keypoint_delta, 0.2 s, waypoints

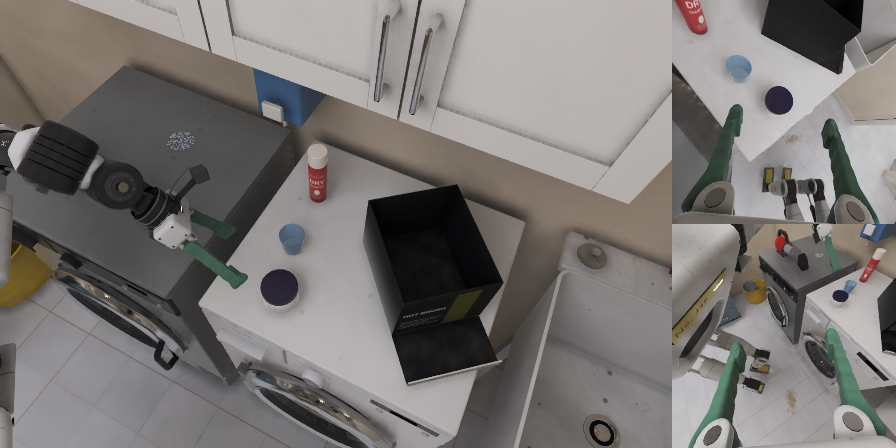R -126 635 -90, -45 59 67, 79 -10 61, 124. L -179 769 421, 61 79 -6, 30 -29 -91, 124. Camera 1804, 2 84 54, 100 -2 0

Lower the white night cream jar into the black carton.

R500500500 L516516490489515500495500507
